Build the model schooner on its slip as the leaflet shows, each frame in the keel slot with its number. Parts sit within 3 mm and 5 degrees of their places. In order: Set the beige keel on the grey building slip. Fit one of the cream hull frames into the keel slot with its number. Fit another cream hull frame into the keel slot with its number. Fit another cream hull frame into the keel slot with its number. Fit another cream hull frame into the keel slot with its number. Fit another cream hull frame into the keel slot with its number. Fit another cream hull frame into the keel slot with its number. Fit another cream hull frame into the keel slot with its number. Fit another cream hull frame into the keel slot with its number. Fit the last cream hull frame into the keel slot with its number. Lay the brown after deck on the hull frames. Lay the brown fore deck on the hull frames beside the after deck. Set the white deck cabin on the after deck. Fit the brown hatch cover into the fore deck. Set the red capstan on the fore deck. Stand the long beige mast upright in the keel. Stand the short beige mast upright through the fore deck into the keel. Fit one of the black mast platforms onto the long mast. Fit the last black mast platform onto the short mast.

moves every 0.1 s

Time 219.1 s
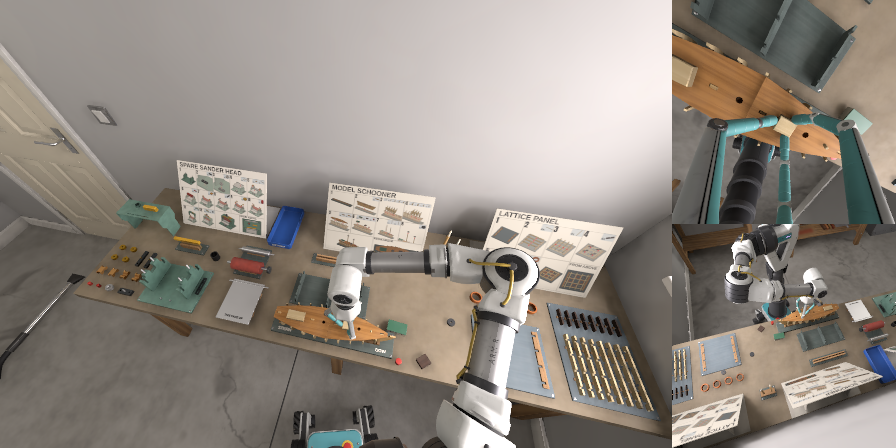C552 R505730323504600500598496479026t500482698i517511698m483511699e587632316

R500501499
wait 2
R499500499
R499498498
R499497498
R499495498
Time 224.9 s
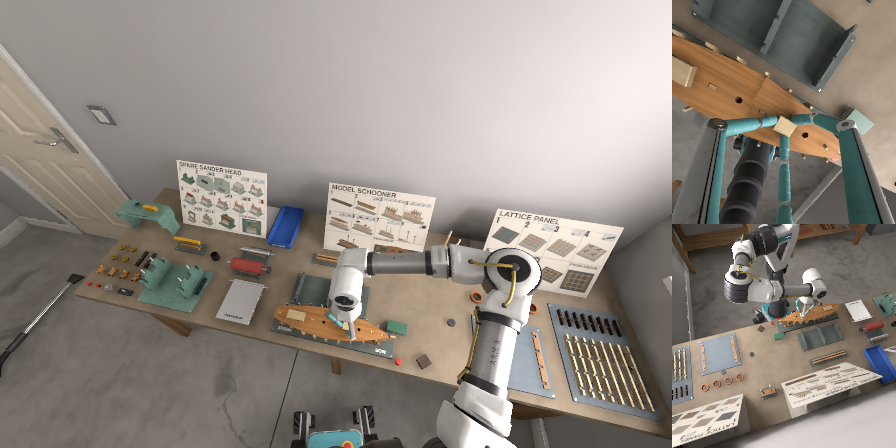C552 R505730322503600501598497479026t500481698i517510699m483510698e588631315

Rt501502500
R499499499500500500500t501502500
R499499498500502500500t501502500
R499500498500503500500t501502499
Rt501502499
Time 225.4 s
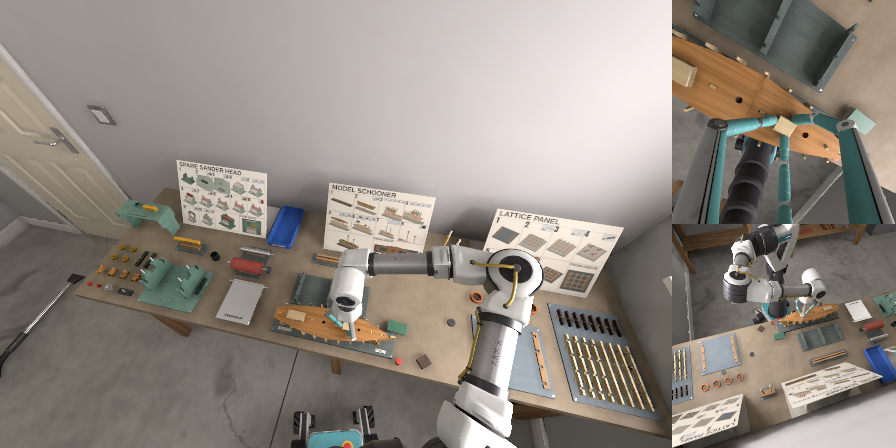C552 R505730322502600501597498477026t500481698i517510699m483510698e588632315

R499501499500500500500t501502499
R499501499t501502500
Rt501502500
R499500499500499500500t501502500
Rt501502499
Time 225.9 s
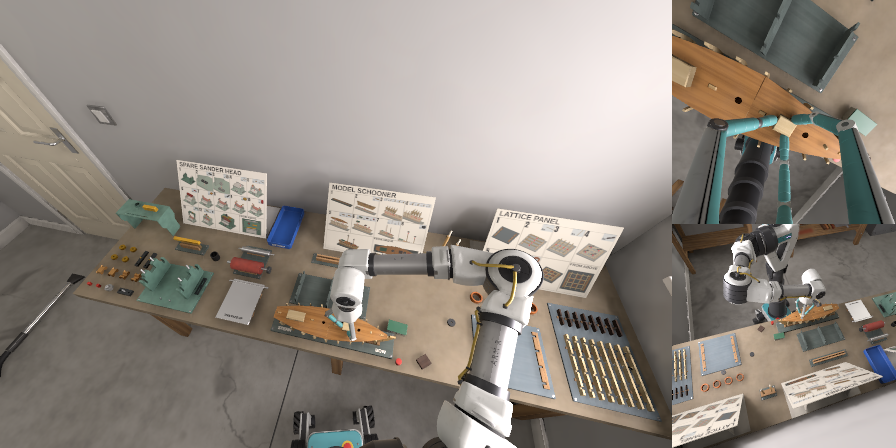C552 R505731322502600500598498478026t500482698i517510699m483510698e588632315

Rt501502499
hold
Rt501502500i485497496
Rt501502500
Rt501502500
hold
Rt501502499i484496495
Rt501502499
Rt501502499
Rt501502500i485497496
Rt501502500
Rt500501500i492498498m507498498
R499498499t500500499i500499500m500499500
Rt500499500i501500500m499500500
Rt500498500i501501500m499501500
Rt500498500i501502500m499502500
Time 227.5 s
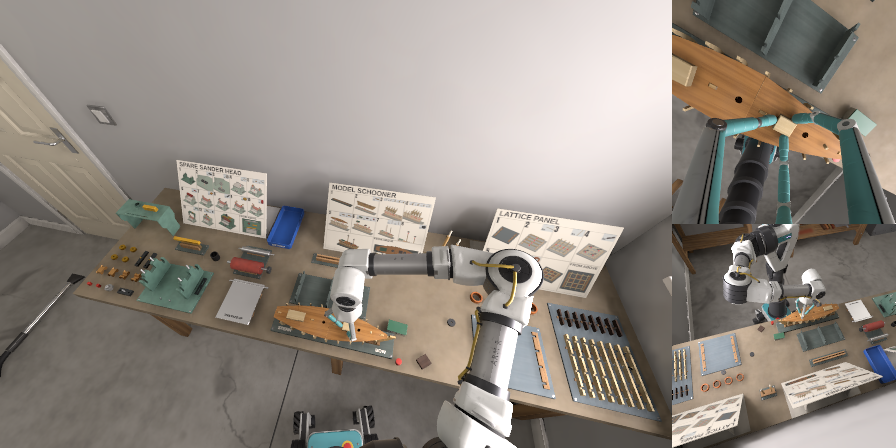C552 R505731322502600500598498479030t500480698i519511699m481511699e588632315

Rt500497500i502502500m498502500
Rt500494500i505503500m495503500
Rt500493501i505503500
Ri504502500m496502500
Rt500497501m498501501
R501497499t500496501i503501501m497502501
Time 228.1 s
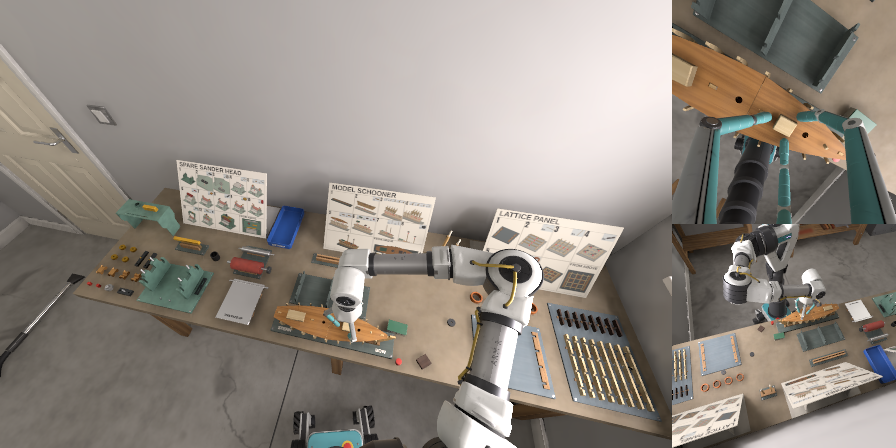C552 R505731322502600500598498479045t500471699i525515699m475515699e588632315

R511485501t500495500i505502500m496502500
R523475503t500496500i504502500
R540478505500501501500m498501500
R553489506e553506465
R561500508500502501500e556512460
